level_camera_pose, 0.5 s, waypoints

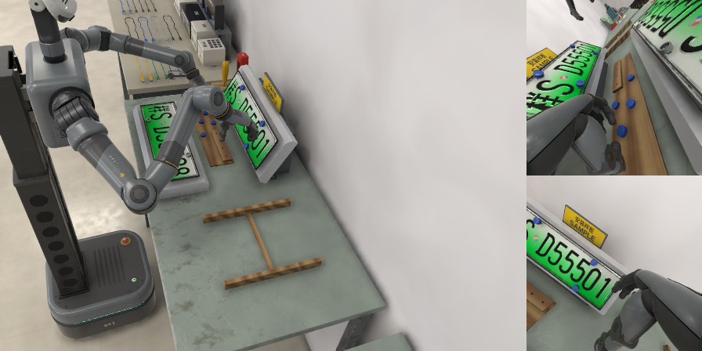R -7 942 1180, -3 100 9, 92 -1 38, 80, tips 17 -2 124, 28 95 125, 6 95 125, -17 95 121. L -167 1172 1658, 17 98 5, -65 8 75, 15, tips 17 -24 107, 26 -68 109, 6 -44 75, -13 -40 67. Base. Camera 1209, 6 69 72, 100 -9 0
R498736545497600509592499538080t500500500i500500500m500500500r500500500 L458793664517598505435508575015t500500500i500500500m500500500r500500500 B500500500

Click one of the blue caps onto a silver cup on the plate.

L462798661517598505435508575016
